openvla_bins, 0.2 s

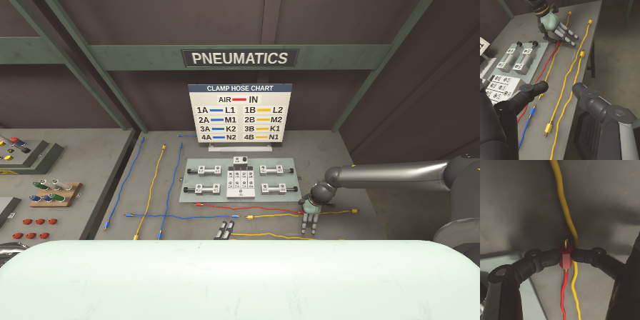R 317 257 797, -1 60 80, -6 80 -59, 11, tips 0 -8 128, 23 99 133, 0 20 129, -23 99 132. L -7 306 517, 77 -9 63, 26 95 -18, 31, tips 0 25 145, 23 -101 131, 0 -23 147, -23 -101 131. Base. Head 0 57. Camera 818, 0 -54 -84

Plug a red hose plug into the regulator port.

124 118 113 140 119 130 15 128 128 128 128 128 129 128 127 128 128 127 128 149 118 138 115 128 120 62 128 128 128 128 128 128 128 128 128 128 128 128 128 128 128 128 128
